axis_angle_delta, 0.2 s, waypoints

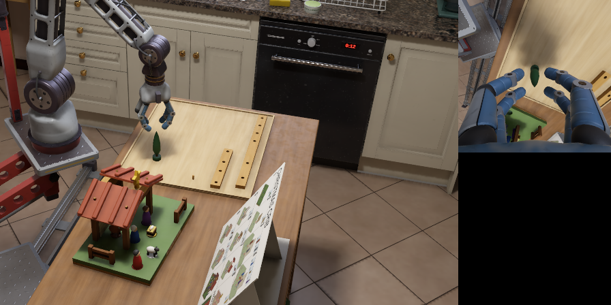R 528 -268 134, 0 0 -100, 97 -26 0, 32, tips 18 -24 147, 18 24 147, -18 24 146, -18 -24 146. Base. Camera -267 -1791 1253, 47 66 -58, 83 -55 5

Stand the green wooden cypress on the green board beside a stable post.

position: 0.0 0.0 -0.4; gripper: 3.2; index: 0.0 0.0 0.0; middle: 0.0 0.0 0.0; ring: 0.0 0.0 0.0
base: 0.0 0.0 0.0
